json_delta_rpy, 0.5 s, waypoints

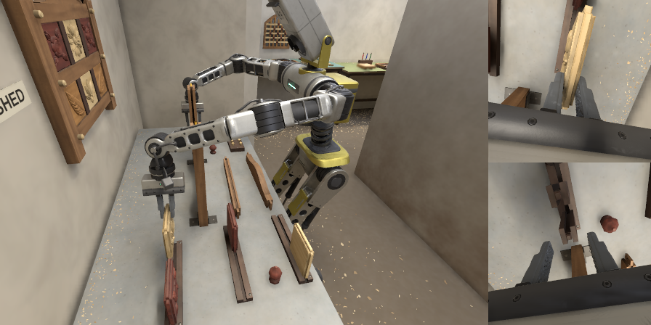R 499 -335 161, 0 0 -100, -100 0 0, 50. L 602 344 171, 2 20 -98, 100 -1 2, 17. Base. Camera 509 929 695, -19 -83 -53, -98 21 3

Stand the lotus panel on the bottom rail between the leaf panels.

{"right": {"position": {"x": -0.4, "y": -0.1, "z": 0.1}}, "left": {"position": {"x": 36.7, "y": -101.3, "z": 83.3}, "rotation": {"roll": -3.0, "pitch": -9.9, "yaw": -5.1}, "grip": 0.00}, "base": {"forward": -0.1, "left": 0.0, "turn_left": 0.0}}
